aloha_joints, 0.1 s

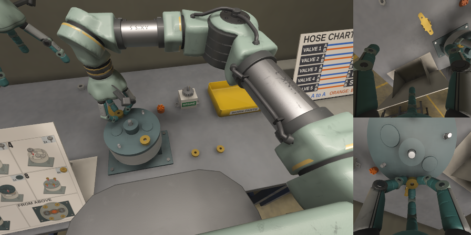R joints 94 -2 -89 84 -122 111 136, 462 100 170, 0 0 -100, -6 100 0, 24, tips 0 -21 147, 17 10 147, -17 9 146. L joints 120 39 -110 77 -106 116 -93, 554 287 308, 0 0 -100, 0 -100 0, 142, tips 0 82 147, 71 -41 147, -71 -41 147. Torso joints 347. Camera 101 -12 575, 60 -11 -79, -18 -98 0
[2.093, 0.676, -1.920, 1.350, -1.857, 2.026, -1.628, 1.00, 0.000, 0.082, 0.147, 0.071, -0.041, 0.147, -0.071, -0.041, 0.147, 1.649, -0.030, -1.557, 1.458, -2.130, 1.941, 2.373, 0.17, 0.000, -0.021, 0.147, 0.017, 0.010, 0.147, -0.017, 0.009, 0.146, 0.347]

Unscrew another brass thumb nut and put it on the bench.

[2.093, 0.677, -1.920, 1.351, -1.857, 2.026, -1.628, 1.00, 0.000, 0.082, 0.147, 0.071, -0.041, 0.147, -0.071, -0.041, 0.147, 1.690, -0.032, -1.612, 1.457, -2.048, 1.869, 1.876, 0.04, 0.000, -0.005, 0.139, -0.002, -0.001, 0.136, 0.002, -0.001, 0.135, 0.347]
